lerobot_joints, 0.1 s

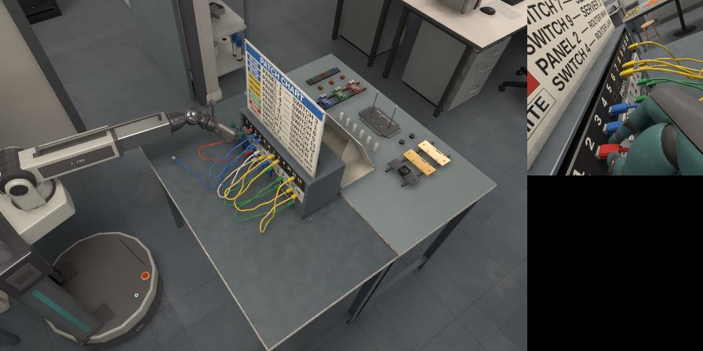R joints 21 88 182 -53 -41 141, 810 -390 211, 87 -23 -44, -31 -94 -13, 0, tips 10 45 119, 16 66 123, 7 32 70, -8 29 64, -17 31 56. Torso joints 704. Base. Camera 29 -1194 1400, 44 40 -80, 67 -74 0
{"j1.pos": 20.9, "j2.pos": 87.7, "j3.pos": 181.8, "j4.pos": -52.8, "j5.pos": -40.9, "j6.pos": 141.2, "grip.pos": 0, "thumb_x.pos": 9.8, "thumb_y.pos": 44.9, "thumb_z.pos": 118.5, "index_x.pos": 15.6, "index_y.pos": 66.0, "index_z.pos": 122.7, "middle_x.pos": 6.9, "middle_y.pos": 32.5, "middle_z.pos": 69.7, "ring_x.pos": -7.8, "ring_y.pos": 28.6, "ring_z.pos": 64.1, "little_x.pos": -16.8, "little_y.pos": 31.0, "little_z.pos": 56.3, "t1.pos": 703.8, "forward.pos": 0.0, "left.pos": 0.0, "turn_left.pos": 0.0}

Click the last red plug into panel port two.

{"j1.pos": 21.0, "j2.pos": 87.5, "j3.pos": 187.1, "j4.pos": -52.6, "j5.pos": -40.0, "j6.pos": 140.9, "grip.pos": 0, "thumb_x.pos": 20.8, "thumb_y.pos": 78.6, "thumb_z.pos": 94.9, "index_x.pos": 25.5, "index_y.pos": 16.4, "index_z.pos": 96.2, "middle_x.pos": 6.8, "middle_y.pos": 32.2, "middle_z.pos": 69.6, "ring_x.pos": -8.1, "ring_y.pos": 28.6, "ring_z.pos": 63.4, "little_x.pos": -16.5, "little_y.pos": 31.2, "little_z.pos": 57.6, "t1.pos": 703.7, "forward.pos": 0.1, "left.pos": 0.1, "turn_left.pos": 0.0}
